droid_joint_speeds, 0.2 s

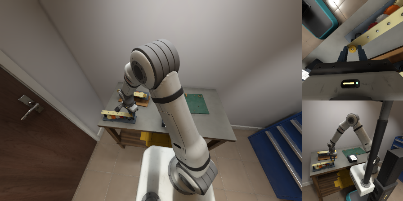R joints -48 32 115 0 34 -101, 379 356 97, 0 0 -100, 51 86 -1, 31. Torso joints 520. Base. Head 8 51. Camera -1 160 746, 63 8 -77, 13 -99 0

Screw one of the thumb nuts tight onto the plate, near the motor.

[0.00, 0.00, 0.00, -0.02, 0.01, -1.89, 0.72, 0.000, 0.000, 0.000, 0.00, 0.00, 0.00]
